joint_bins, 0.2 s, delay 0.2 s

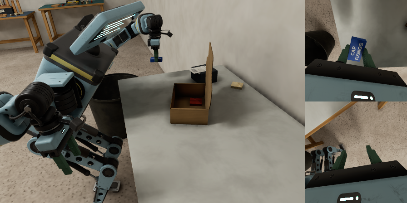R joints 127 127 -57 130 111 -105 8, 220 -522 942, 17 1 -99, 0 -100 -1, 60. L joints 148 63 -85 119 111 -105 59, 428 293 943, 0 -1 -100, -1 -100 1, 39. Torso joints 255. Base. Camera 509 -963 1396, -8 86 -51, 100 6 -7

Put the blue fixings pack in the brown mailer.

128 128 128 128 128 128 128 140 128 128 128 128 128 128 128 81 128 127 130 122
